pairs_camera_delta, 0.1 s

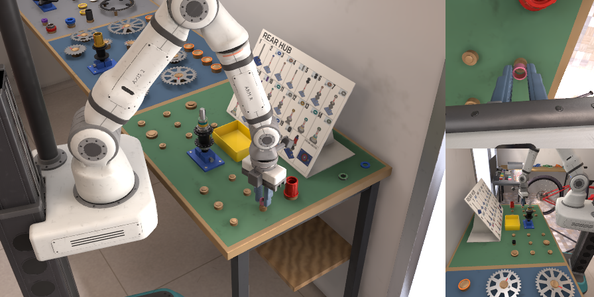R 108 135 1434, 3 79 61, 73 40 -55, 19. Camera 1023, -3 -79 -61

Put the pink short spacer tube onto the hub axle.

position x=-16 y=-36 z=-2 grip=-4
